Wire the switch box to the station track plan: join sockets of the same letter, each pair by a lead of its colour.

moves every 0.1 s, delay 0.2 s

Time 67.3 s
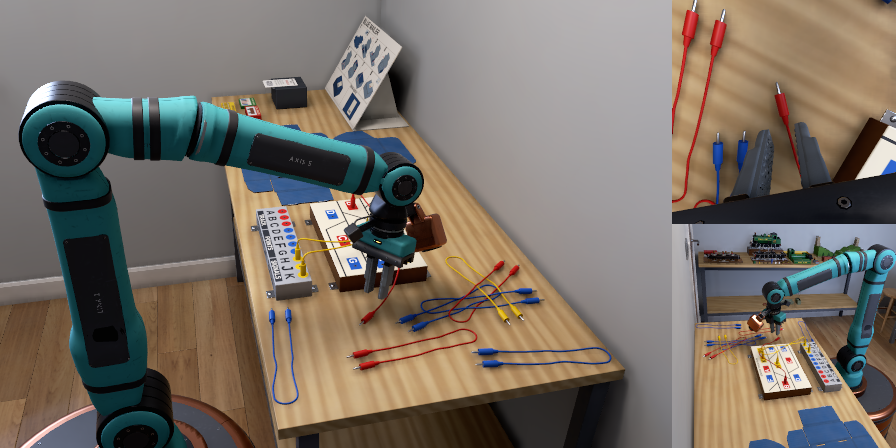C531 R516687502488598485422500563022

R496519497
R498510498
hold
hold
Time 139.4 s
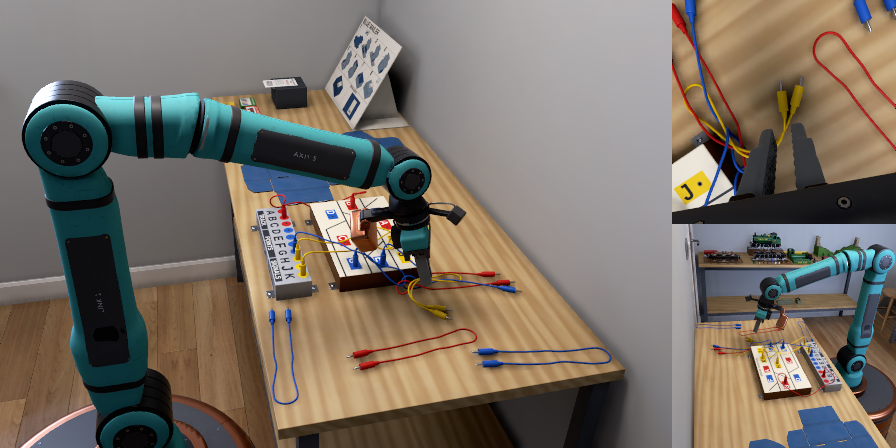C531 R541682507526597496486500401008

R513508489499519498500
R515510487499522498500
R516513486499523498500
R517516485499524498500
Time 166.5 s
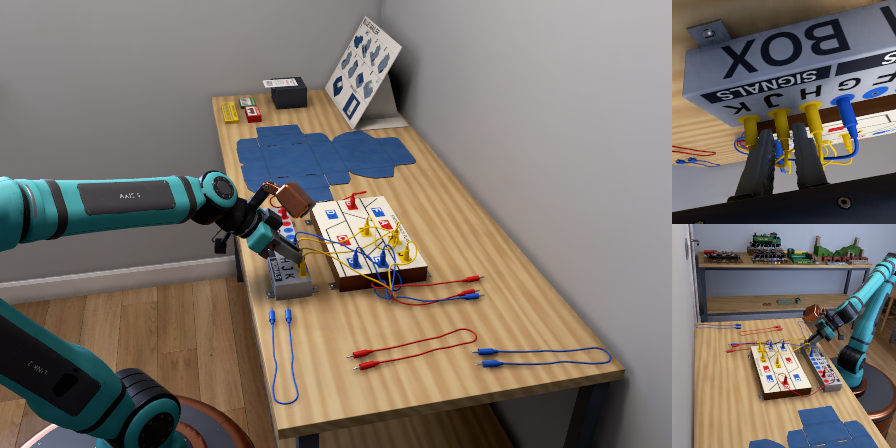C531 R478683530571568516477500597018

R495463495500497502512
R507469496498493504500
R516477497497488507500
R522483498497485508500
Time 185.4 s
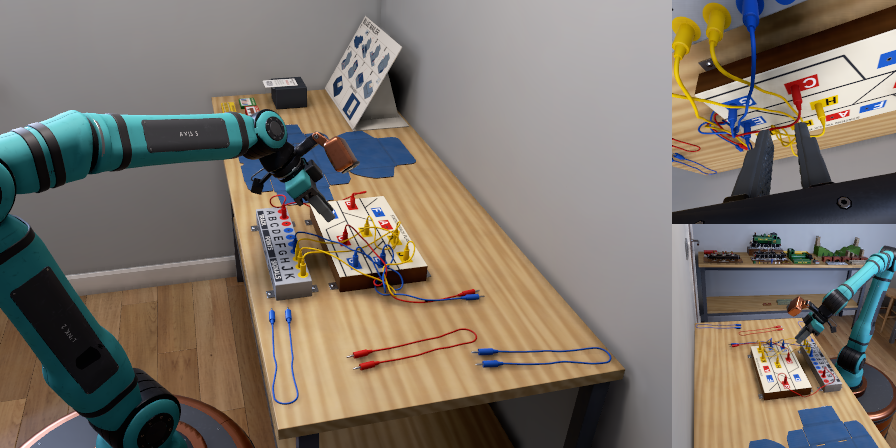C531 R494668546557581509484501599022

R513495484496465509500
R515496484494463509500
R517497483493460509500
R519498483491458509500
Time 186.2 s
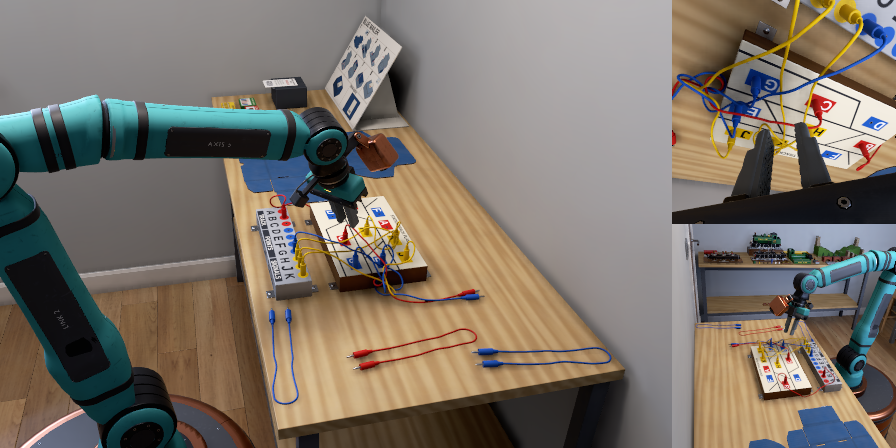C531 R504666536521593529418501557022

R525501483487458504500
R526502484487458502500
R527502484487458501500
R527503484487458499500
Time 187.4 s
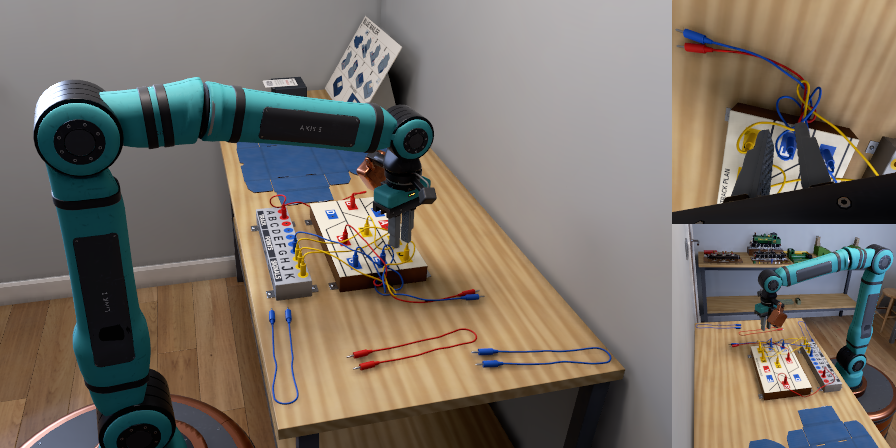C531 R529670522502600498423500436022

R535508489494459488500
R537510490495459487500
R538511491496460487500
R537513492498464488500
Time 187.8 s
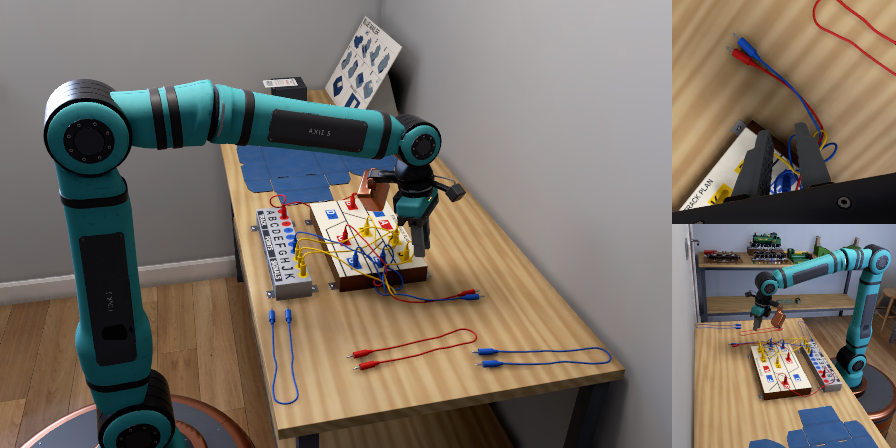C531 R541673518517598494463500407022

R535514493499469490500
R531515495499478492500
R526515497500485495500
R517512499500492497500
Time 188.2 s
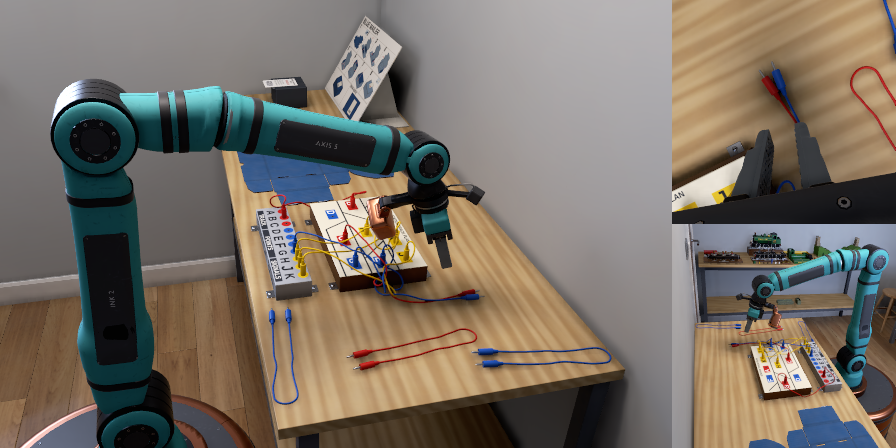C531 R552677515529596500501500400022

R510508499
R504503499500498499500
hold
hold
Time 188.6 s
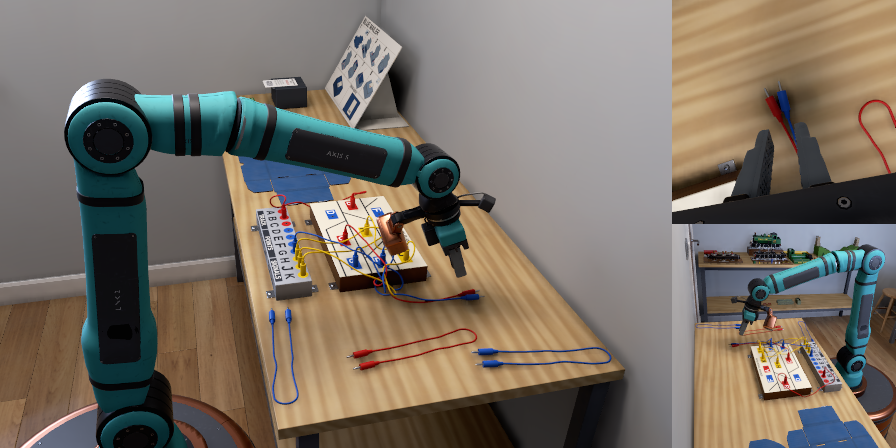C531 R558681515532595503510500401022

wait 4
R498499501
hold
hold
hold
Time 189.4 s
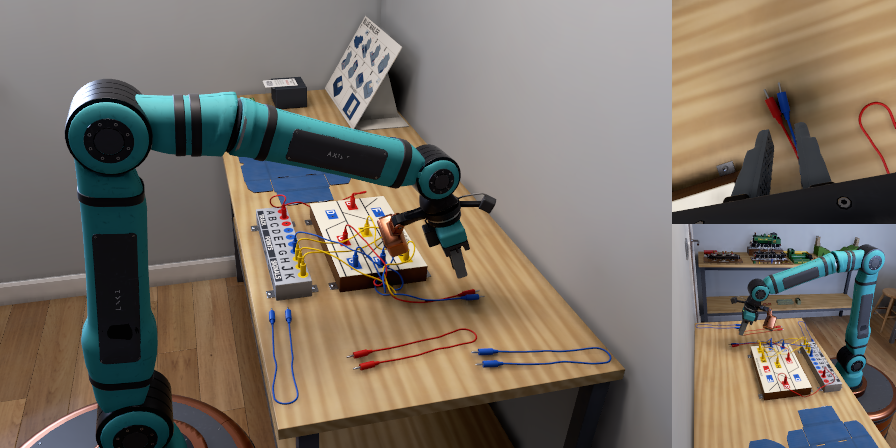C531 R558682515532595503511500401022

R499498500
hold
hold
R499499500500500500487
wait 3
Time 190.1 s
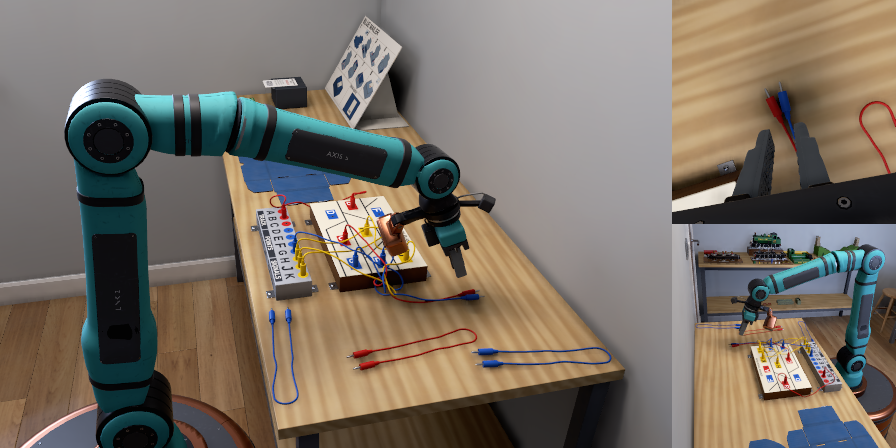C531 R558681515532595503511500401010

R504503500500501500500
R513510501500502501500
R521516501500504501500
R525519502500504501500
R527521502500504501500
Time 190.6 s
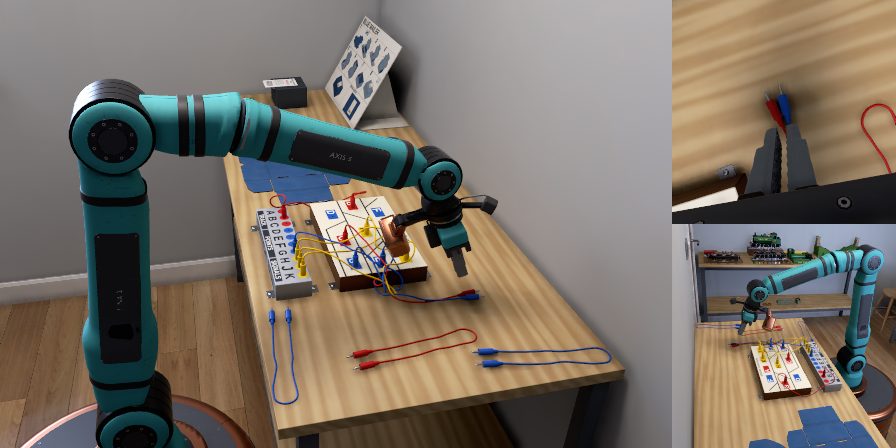C531 R559682515532595503510500401007

R527522502500504502500
R525524502500504502500
R519525501
R512523501
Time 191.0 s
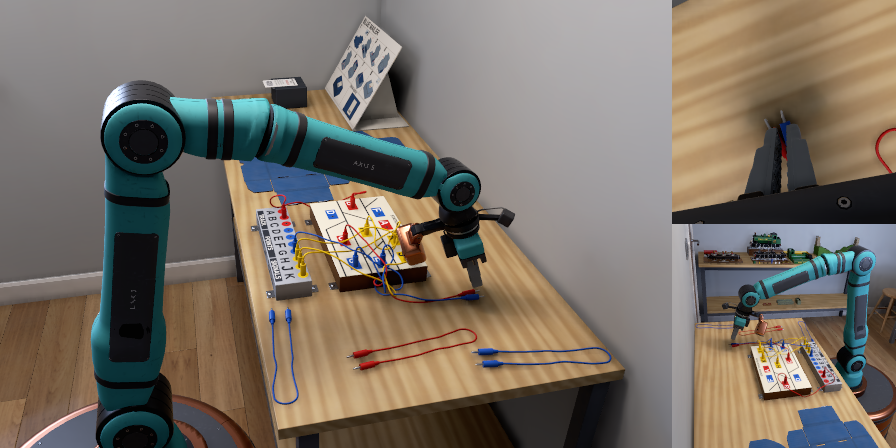C531 R569690515530595502505500400007

R507518500
R504511500
hold
hold
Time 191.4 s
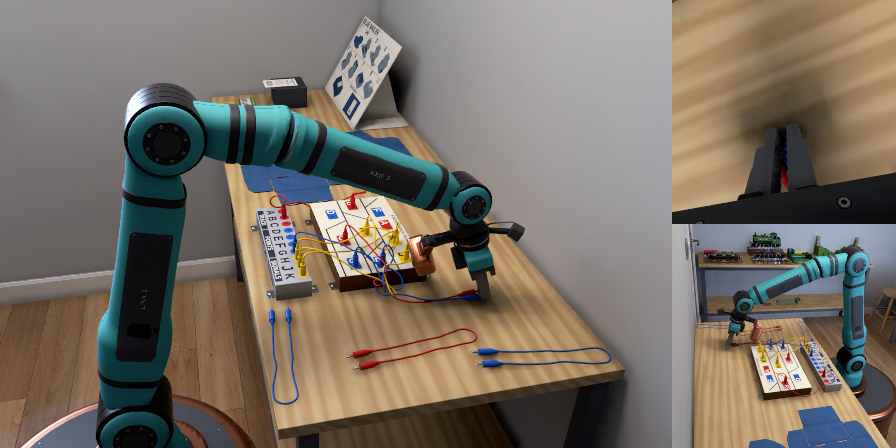C531 R573697516529596501503500400007

hold
R499499500500500499493
hold
hold
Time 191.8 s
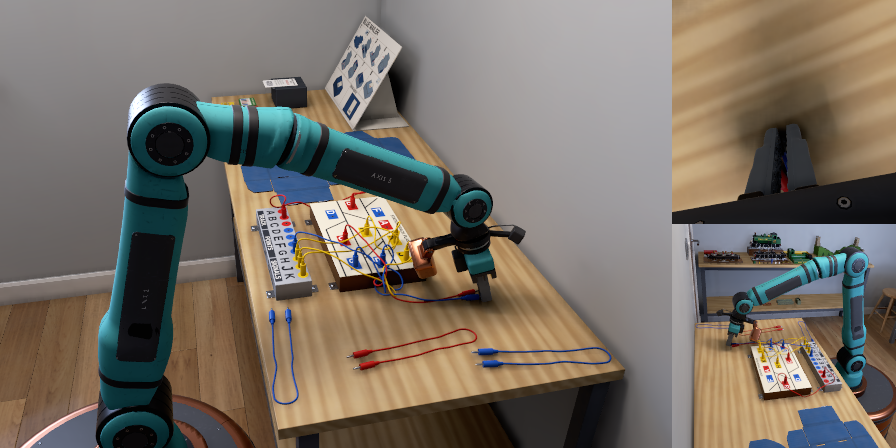C531 R574698515529596501503500400007

hold
R500498498
R502498495
R504497489
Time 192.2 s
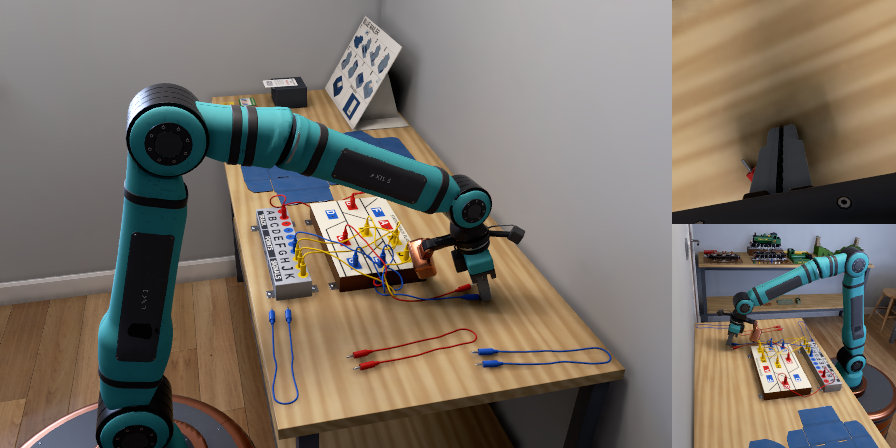C531 R574698515530595501503500400002

R507497483
R508498481
R508500482
R506500487500500500510
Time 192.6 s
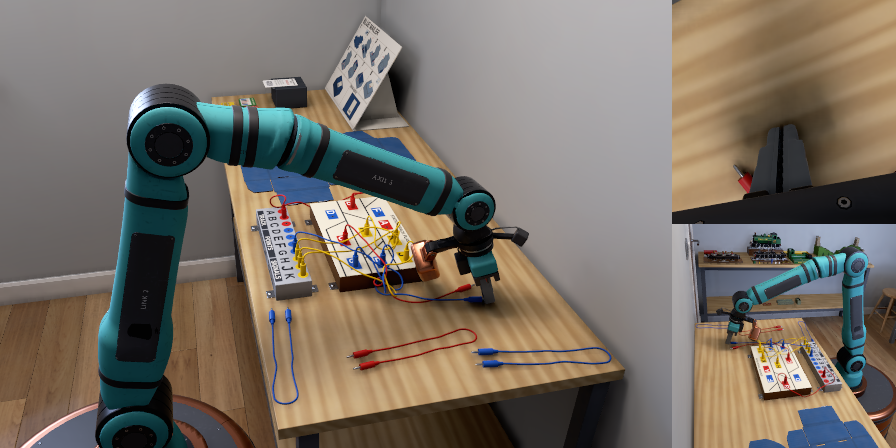C531 R575698512530595501503500400002

R503500492500500500508
hold
hold
R497494500
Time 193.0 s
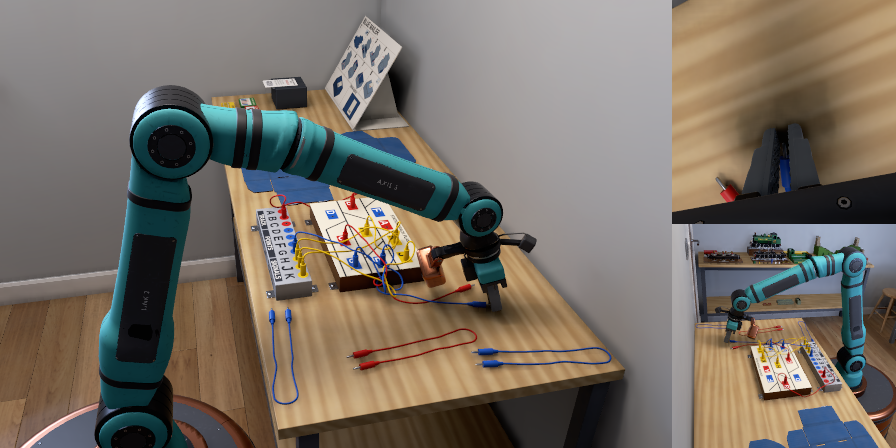C531 R577698508530595501504500400010

R494487500500500498500
R486478499500500496512
R475471498500499493500
R467467497500499490500
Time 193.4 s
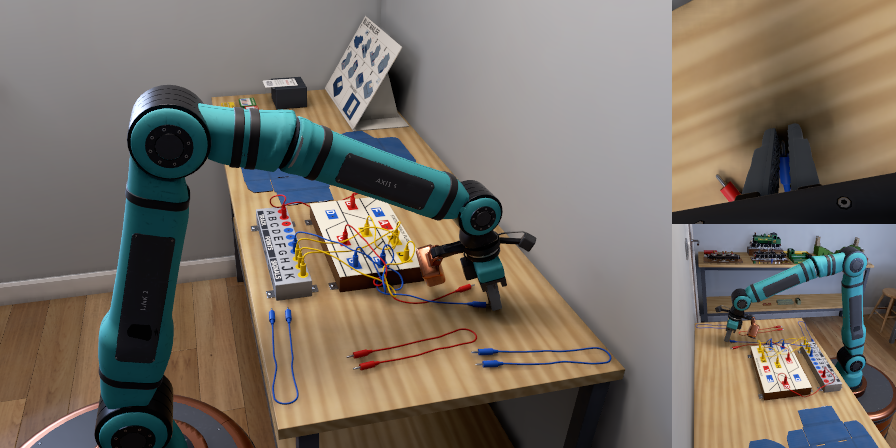C531 R576697508531595501504500400012

R461466497500498488500
R464470497501499489500
R472476498501499492500
R482484499501500495500
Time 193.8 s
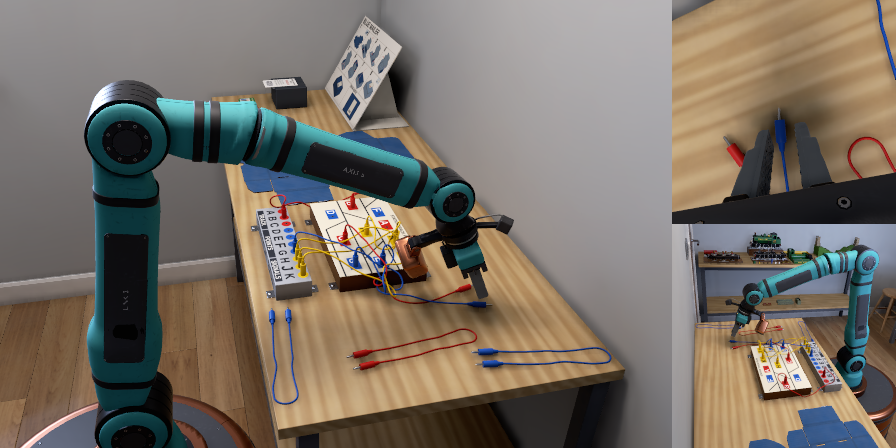C531 R567687507540592502505500400022

hold
hold
hold
hold
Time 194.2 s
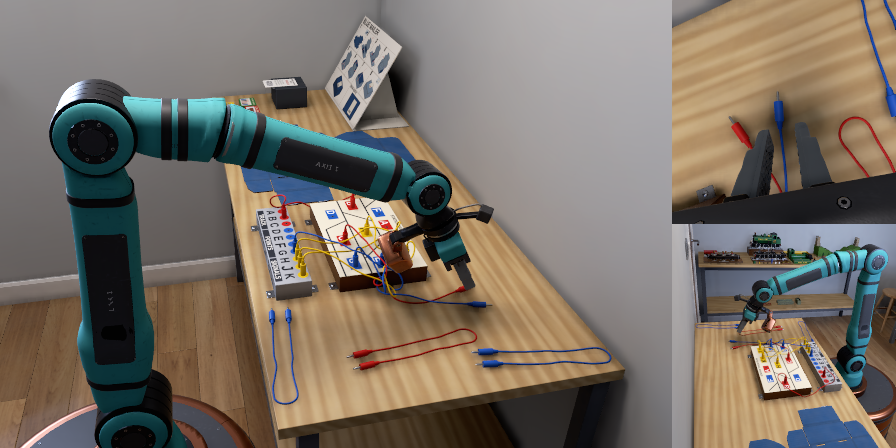C531 R561683507545589502505500400022

R501506502499502501500
R504515504499504503500
R508525506499505505500
R511531507500506506500
R512532505
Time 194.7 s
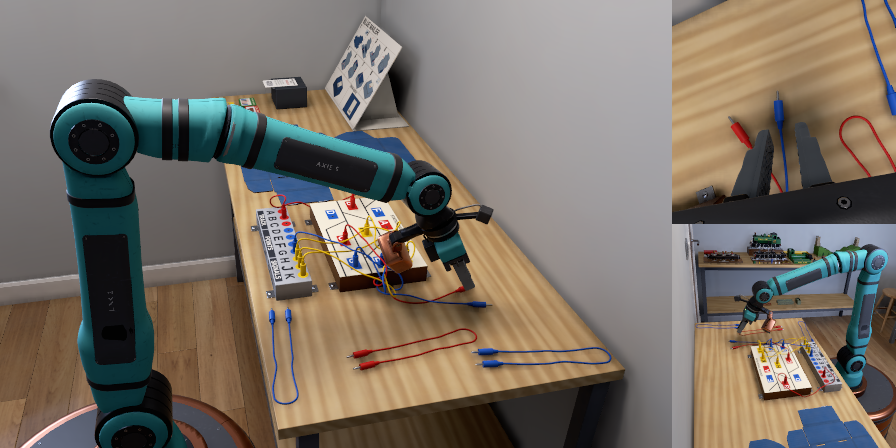C531 R562684507545589501504500400022

R511529503
R509523501
R506516500
hold
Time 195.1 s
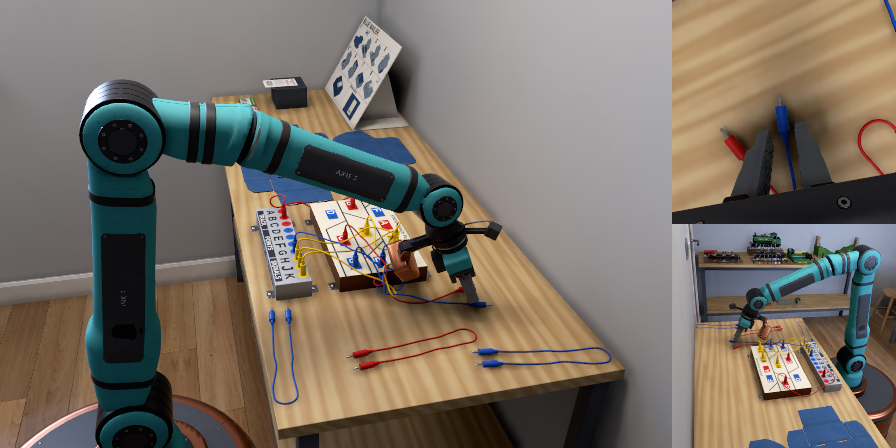C531 R565694509540592499499500400022

hold
hold
R500499500500500500478
hold
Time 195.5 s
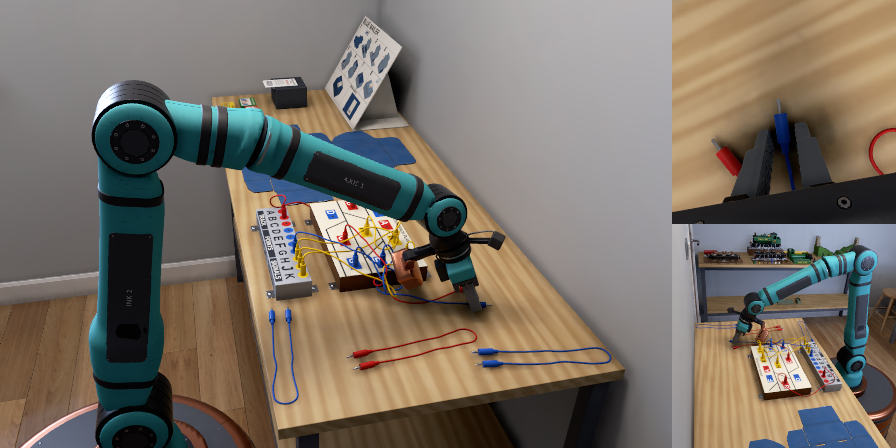C531 R567698509540592499498500400022

hold
R499499500
hold
hold
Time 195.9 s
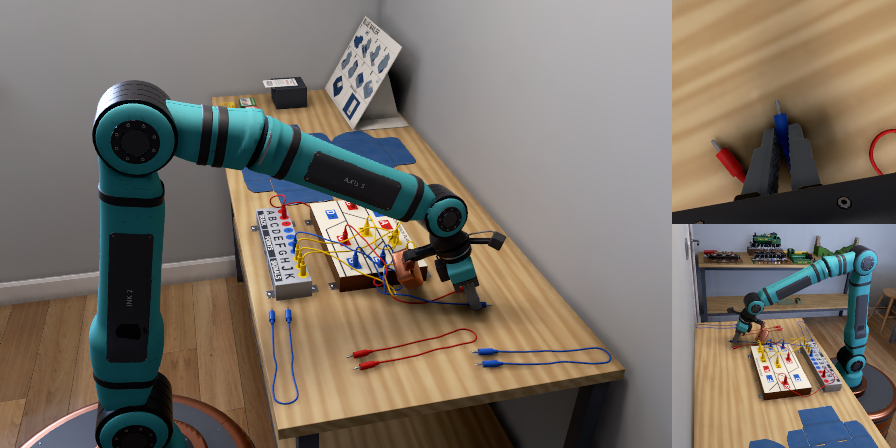C531 R567698509540592499498500400011

R499491496
R499484491
R498477478
R496475464
R493477448500502500500
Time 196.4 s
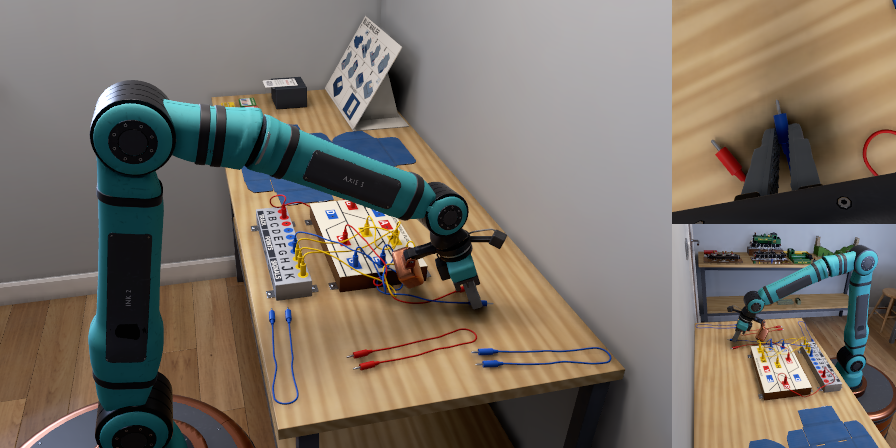C531 R567697508540592499498500400011

R490482435499506502500
R485486427499511504500
R480489425500516507500
R474490427501520509500
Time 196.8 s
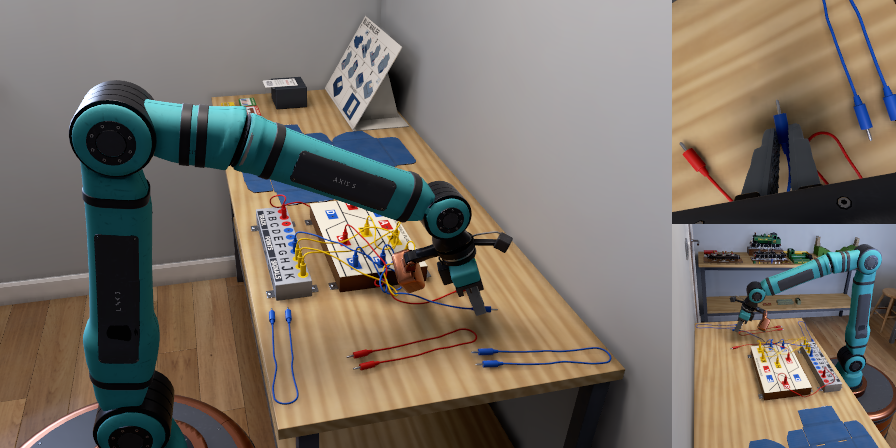C531 R565689492539592498496500400011

R467490431502524511500
R457488442503528512500
R448487454503531513500
R441485472505533513500
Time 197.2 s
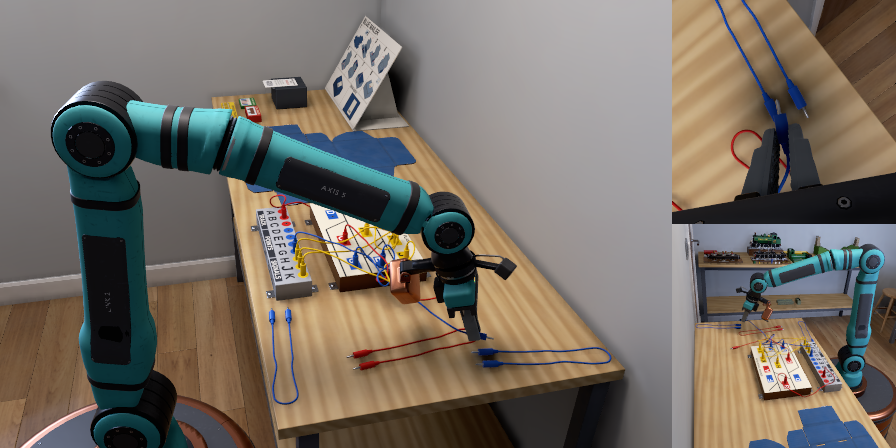C531 R557686470529595493475501403011

R437483489506534513500
R438482505508535513500
R440481518510535513500
R444481527511536512500
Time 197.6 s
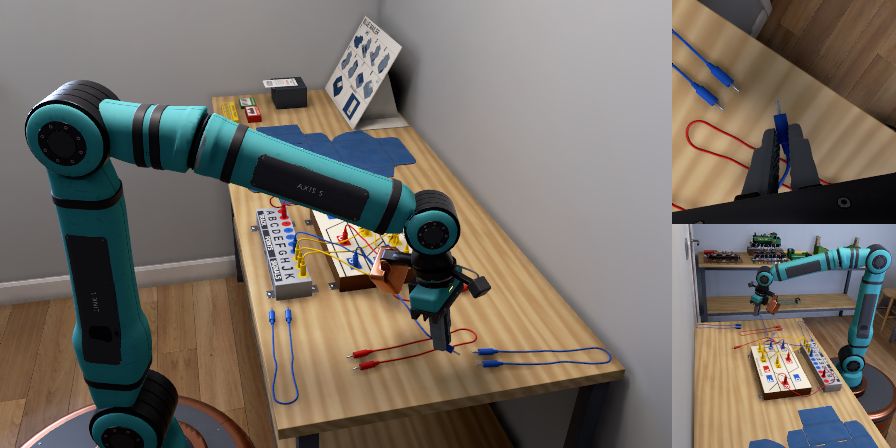C531 R542683461516598491448501415011

R448480534513536511500
R452480539514536510500
R456479543515536509500
R460480546516537507500
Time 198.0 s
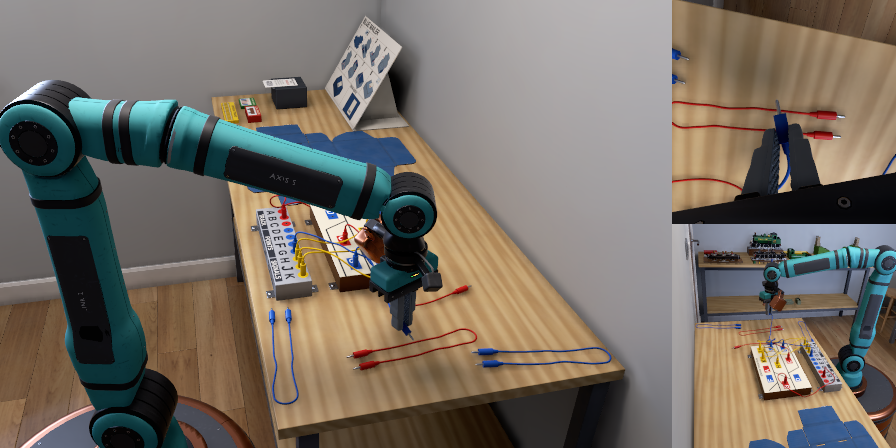C531 R523677469501600501417501444011

R463480548517537506500
R464481550517537504500
R466482552518537502500
R467482554517536500500
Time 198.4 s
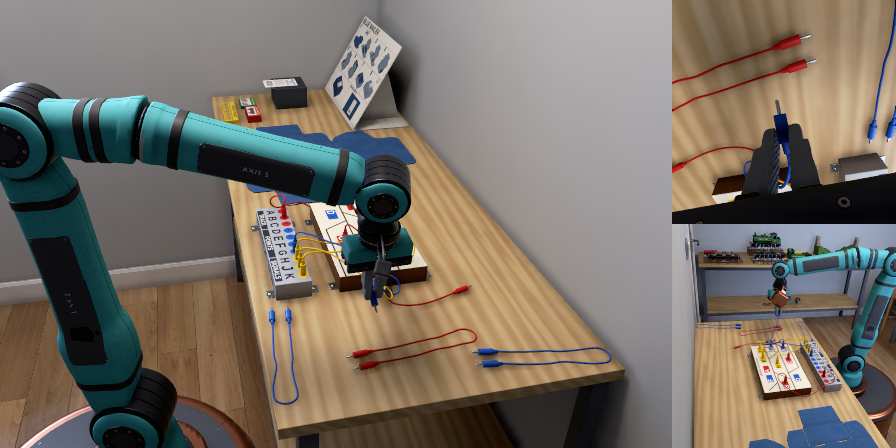C531 R511671483497598518402501480011

R468484555517536499500
R468485558517535497500
R469486559517535496500
R469488560516533494500
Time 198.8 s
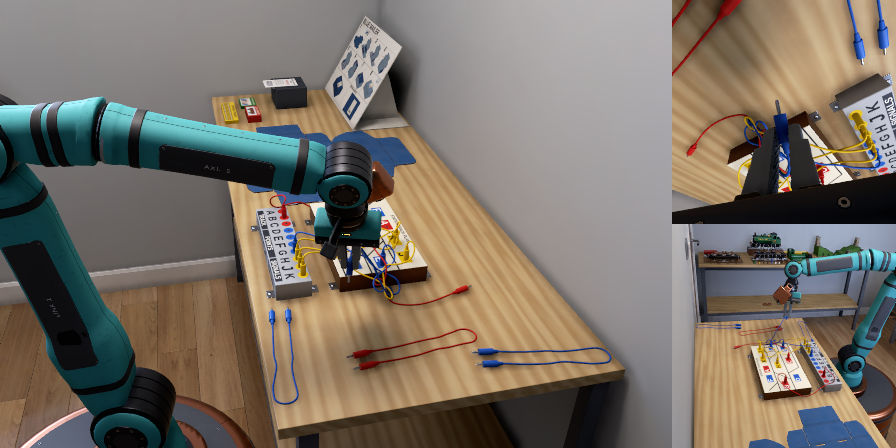C531 R502666500508594534402501519011

R470489559514531494500
R471490556512528493500
R472491553511524494500
R474492550510521494500
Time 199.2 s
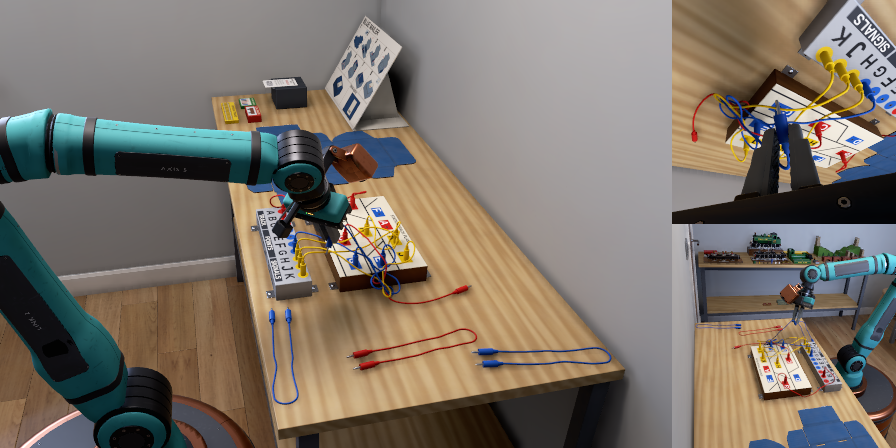C531 R494663516524588541412502548011

R474493548508518494500
R474494547507515495500
R473494547506513495500
R472496548505511496500
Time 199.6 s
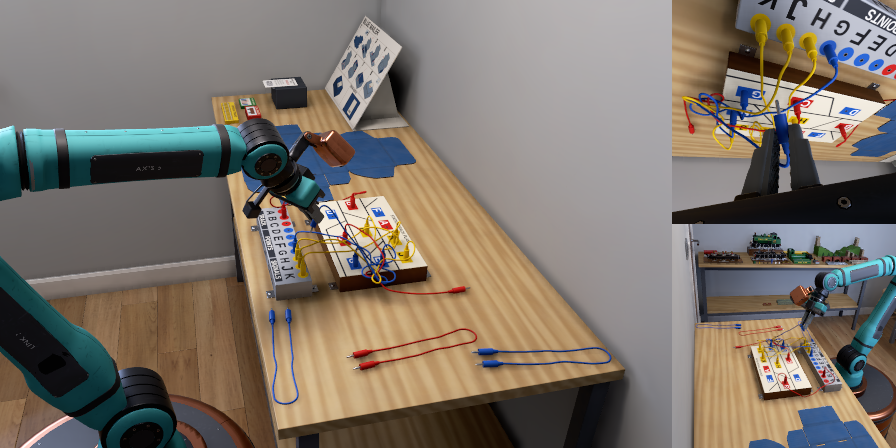C531 R486661533541581541428502570011

R471498549504508497500
R470503549503506498500
R473512546
R479523540
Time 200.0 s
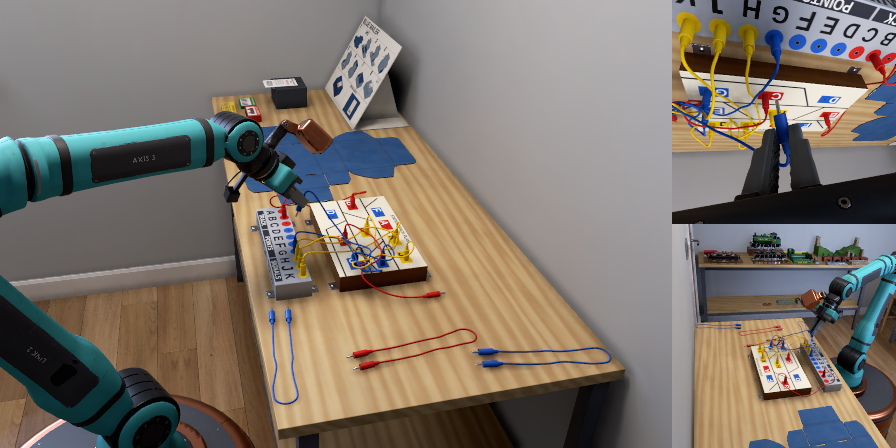C531 R478660547550578539437501578011

R488535529
R496543518
R502543509
R505536502
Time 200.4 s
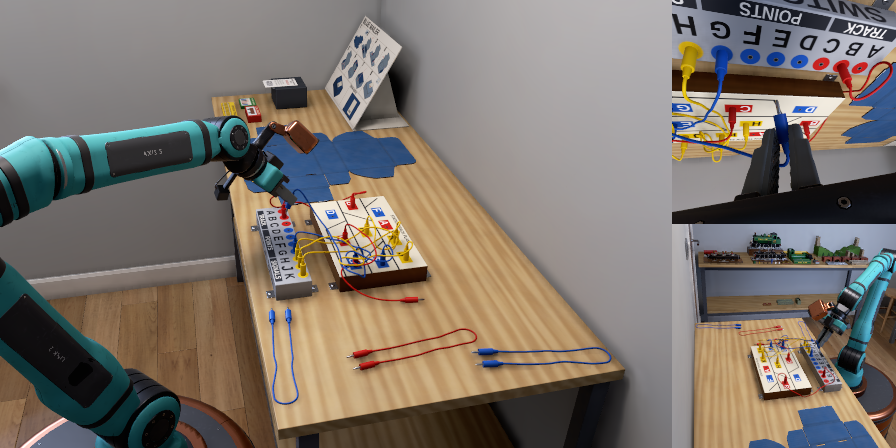C531 R472667559551577538439501579011

R504525500
R503515499
R501507499
hold
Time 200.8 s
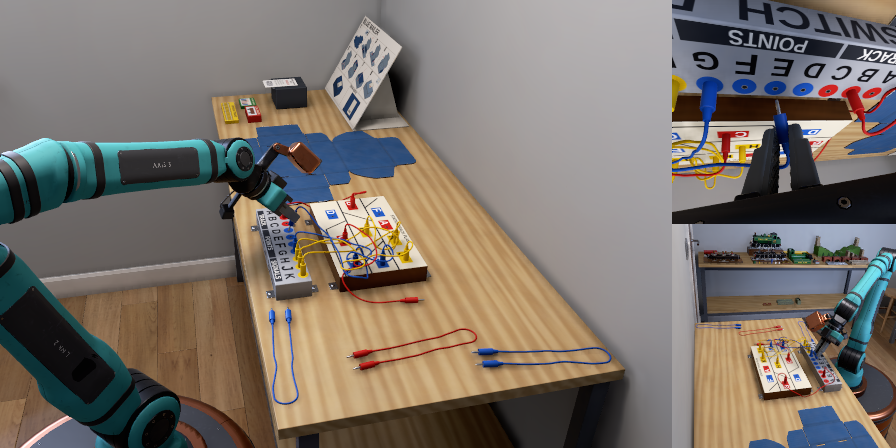C531 R474678561551577539439501579011

hold
hold
R499500500
R500503501
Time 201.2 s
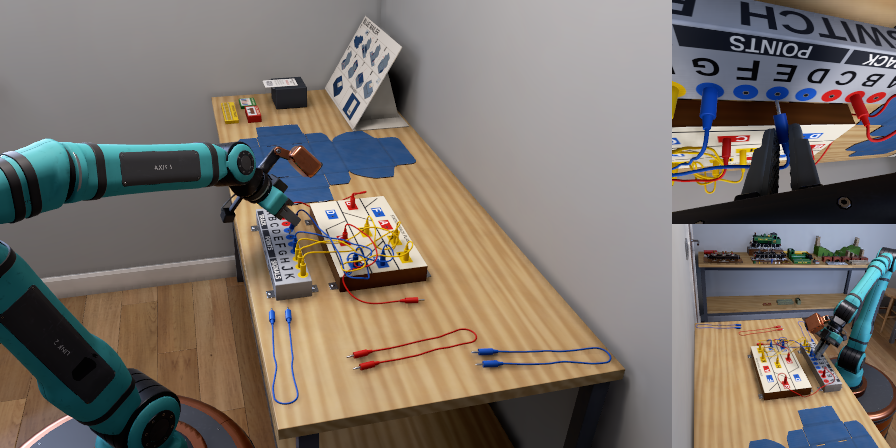C531 R474679560551577539439501579011

R501506503
R502507504
R503507504
R503505503
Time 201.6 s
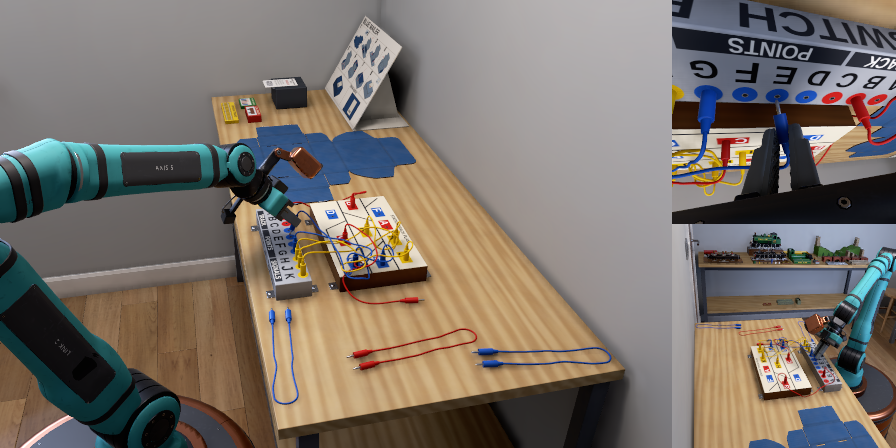C531 R474680561551577539439501579011

R502504501
R500503500
R499504500
R498503498
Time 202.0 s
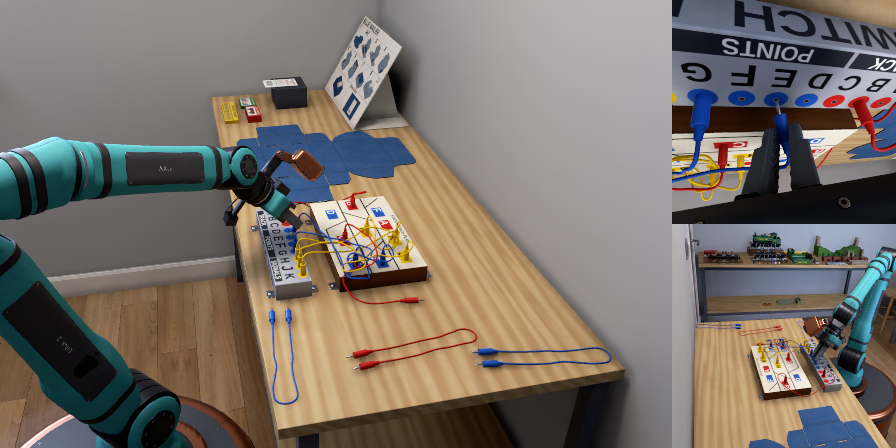C531 R475682562551577539439501579011

R496502497
R494502495
R493502494
R492503494
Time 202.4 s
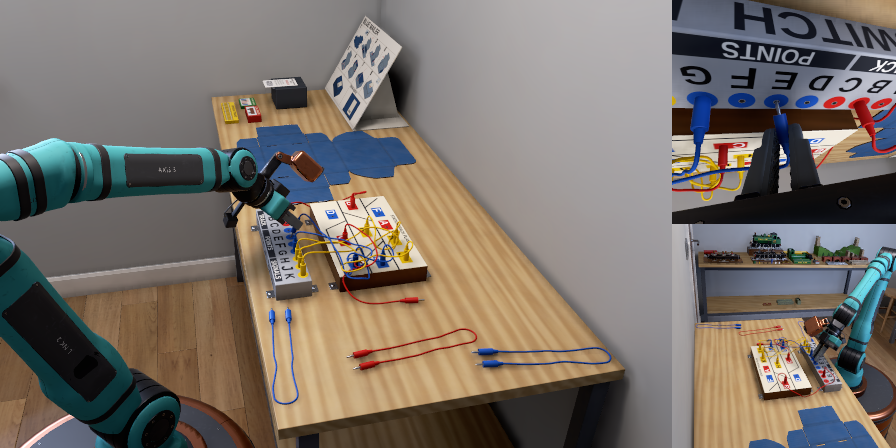C531 R475683562552576540439500579011

R492503494
R493504495
R494504495
hold
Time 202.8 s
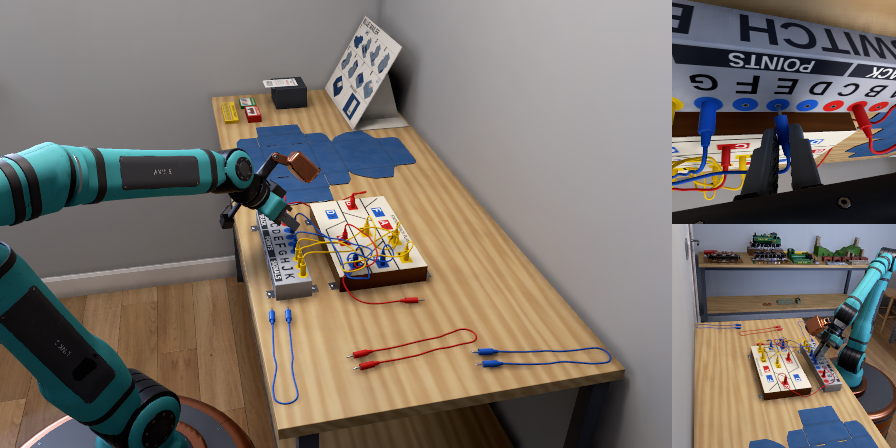C531 R473682560552576540439501579012

R497505498
R498507499
R499510499
R499512499
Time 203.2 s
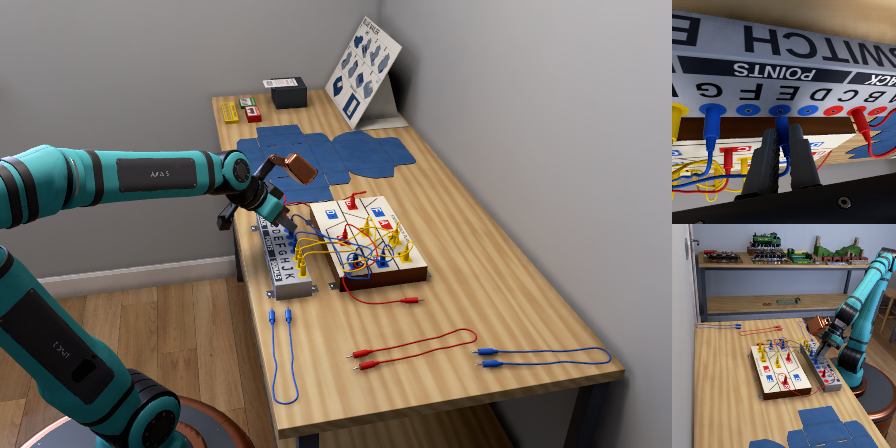C531 R472683559552576539439501579011

R500516500
R500515500
R501514501
hold
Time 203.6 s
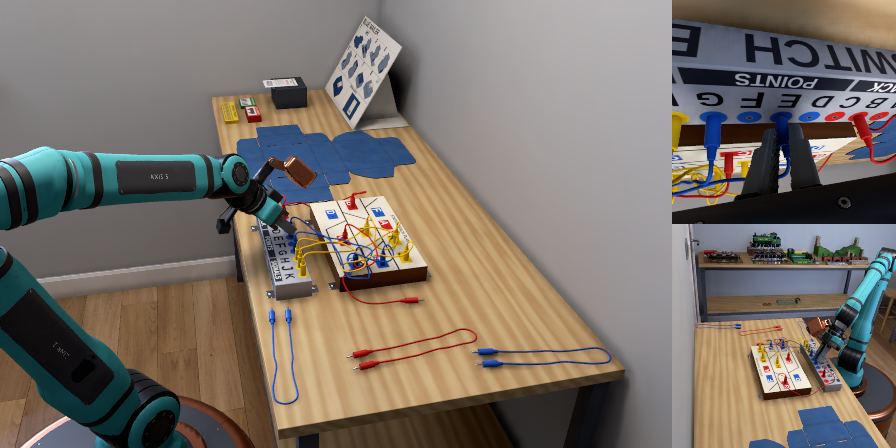C531 R472685559552576540439500579011

hold
hold
R501505501
R500501501499501502510
R500500501499501502507
